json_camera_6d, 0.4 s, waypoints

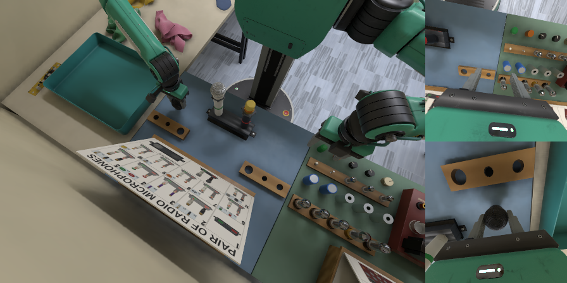R -145 -163 793, 3 33 94, -87 -46 19, 49. L 319 22 544, 3 34 94, 84 50 -21, 67. Base. Camera 745, -4 -33 -94
{"right": {"position": [-0.145, -0.163, 0.793], "rotation": [-0.498, 0.823, -0.274, -0.867, -0.462, 0.187], "gripper": 0.049}, "left": {"position": [0.319, 0.022, 0.544], "rotation": [0.538, -0.800, 0.266, 0.842, 0.497, -0.209], "gripper": 0.067}, "base": [0.000, 0.000, 0.000]}

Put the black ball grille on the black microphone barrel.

{"right": {"position": [-0.141, -0.213, 0.637], "rotation": [-0.135, 0.937, -0.322, -0.990, -0.118, 0.073], "gripper": 0.039}, "left": {"position": [0.319, 0.022, 0.544], "rotation": [0.538, -0.800, 0.266, 0.842, 0.497, -0.209], "gripper": 0.067}, "base": [0.000, 0.000, 0.000]}
